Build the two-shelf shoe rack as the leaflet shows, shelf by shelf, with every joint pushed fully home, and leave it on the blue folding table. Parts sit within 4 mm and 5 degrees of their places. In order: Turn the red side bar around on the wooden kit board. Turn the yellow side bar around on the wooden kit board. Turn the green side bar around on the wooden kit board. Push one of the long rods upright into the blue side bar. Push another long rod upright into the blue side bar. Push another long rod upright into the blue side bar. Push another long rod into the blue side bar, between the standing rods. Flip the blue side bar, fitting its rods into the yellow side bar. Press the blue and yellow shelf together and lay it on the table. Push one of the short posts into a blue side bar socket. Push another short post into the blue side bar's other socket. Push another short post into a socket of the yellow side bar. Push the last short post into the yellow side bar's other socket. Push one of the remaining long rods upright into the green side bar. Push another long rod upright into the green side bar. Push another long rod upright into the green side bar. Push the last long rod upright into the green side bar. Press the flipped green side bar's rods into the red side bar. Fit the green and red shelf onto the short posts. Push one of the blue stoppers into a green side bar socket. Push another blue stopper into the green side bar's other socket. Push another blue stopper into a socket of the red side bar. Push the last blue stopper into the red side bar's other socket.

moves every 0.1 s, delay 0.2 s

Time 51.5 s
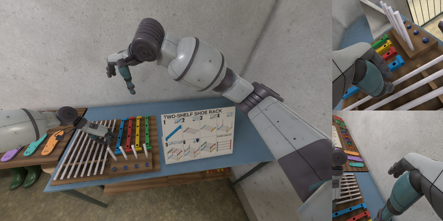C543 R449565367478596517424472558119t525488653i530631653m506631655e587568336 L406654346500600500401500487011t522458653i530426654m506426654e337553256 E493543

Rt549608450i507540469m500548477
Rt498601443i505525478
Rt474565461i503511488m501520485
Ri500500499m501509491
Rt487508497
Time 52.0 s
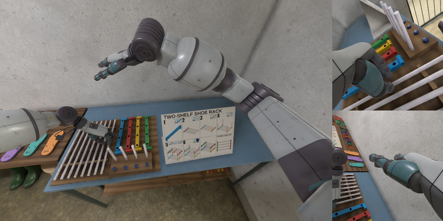C543 R449565367478596517424472558040t586619596i537674624m506684631e587568336 L406654346500600500401500487011t522458653i530426654m506426654e337553256 E493543

Rt495503499i500504494 L500501500
L500504501
L501508501
Rt501500500 L501512501
Ri501504495 L500514501501501500500
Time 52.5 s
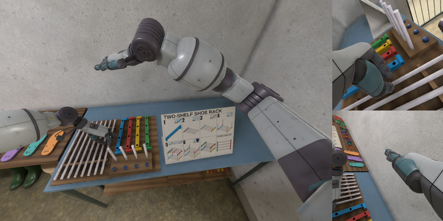C543 R449565367478596517424472558033t573628592i537673624m506689626e587568336 L406656346500600500401500487011t522458653i530426654m506426654e337553257 E493543

Rt501500500 L500513501e503502505
L501511500
Ri500499500 L501507500
L500507498
L499503500t500501500
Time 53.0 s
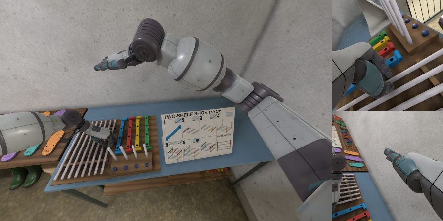C543 R449566367478596517424472558034t575627592i537674624m506689626e587568337 L407663347500600501401500488011t522457653i530426654m506426654e338556259 E493543

Rt499501500i501506493 Li500501500m500502500
Rt498501500 Li500504500m500505500
Lt500499500i500501500m500501500
Lt500493498i500504498m500501499
Ri500500499 Lt501486496i500507497m500503498
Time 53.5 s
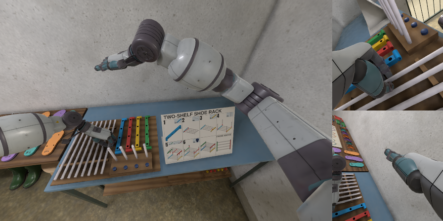C543 R449566367478596517424472558034t574628592i537675623m506689626e587568337 L407663347500600501401500488009t522457653i530427655m506427655e338556259 E493543

Lt501485495i500509497
Rt501500500 Lm501505498
Ri500505494
Rt499500500 Li499510497
Rt498501500
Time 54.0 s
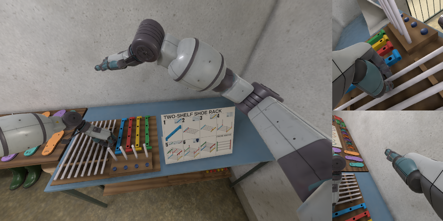C543 R449566367478596517424472558033t574627592i537672626m506689626e587568337 L406663347500600501401500488007t522454652i530427654m506427654e338556259 E493543

hold
Ri500499500 L500499500
Rt501500500 L500493500
L500485500
Rt501500500i501506493 L498475500503500500500
